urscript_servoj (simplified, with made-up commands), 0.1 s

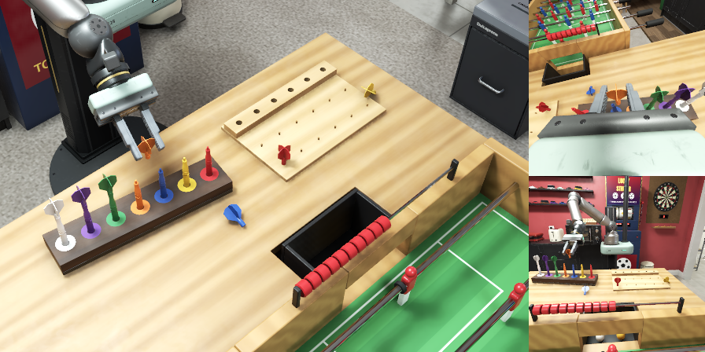R joints 81 51 65 120 28 -26 -70, 601 -252 173, 83 -14 -53, -18 -98 -3, 33. Torso joints 517. Base. Camera 1377 -716 1130, -47 45 -76, 68 73 1
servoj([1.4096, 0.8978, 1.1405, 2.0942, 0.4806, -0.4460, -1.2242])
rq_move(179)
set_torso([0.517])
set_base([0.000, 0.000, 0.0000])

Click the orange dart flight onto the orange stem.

servoj([1.4690, 1.0158, 1.1657, 2.0659, 0.3289, -0.4718, -1.2433])
rq_move(202)
set_base([0.000, 0.000, 0.0001])
